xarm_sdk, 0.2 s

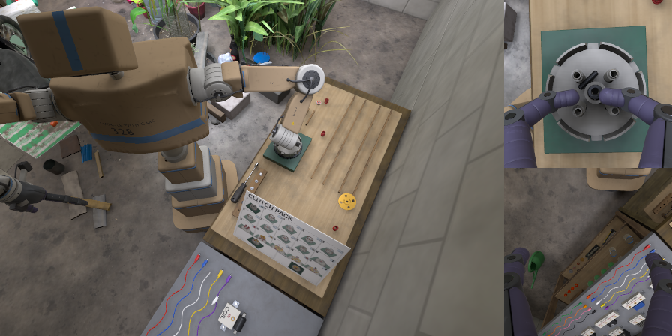R 340 -227 1274, 0 0 -100, 0 100 0, 126, tips 0 -74 146, 0 74 147. L 47 545 942, -38 28 -88, 62 79 -2, 19, tips 0 19 130, 0 -16 130. Base. Camera 593 341 1961, -39 2 -92, 13 99 -4
right.set_servo_cartesian([339.8, -227.4, 1273.9, -180.0, -0.1, 180.0])
right.set_gripper_position(850)
right.move_thumb(0.0, -74.4, 146.1)
right.move_index(0.0, 73.6, 146.7)
left.set_servo_cartesian([46.9, 544.6, 941.8, -178.8, -27.7, 141.2])
left.set_gripper_position(129)
left.move_thumb(0.0, 19.2, 130.0)
left.move_index(0.0, -16.4, 130.3)
base.move(0.0, 0.0, 0.0)

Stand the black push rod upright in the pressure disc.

right.set_servo_cartesian([339.9, -227.5, 1273.8, -180.0, 0.0, 180.0])
left.set_servo_cartesian([49.8, 545.2, 958.5, -178.6, -26.8, 141.3])
left.set_gripper_position(287)
left.move_thumb(0.0, 31.4, 130.4)
left.move_index(0.0, -26.7, 130.3)
base.move(0.1, -0.1, 0.0)
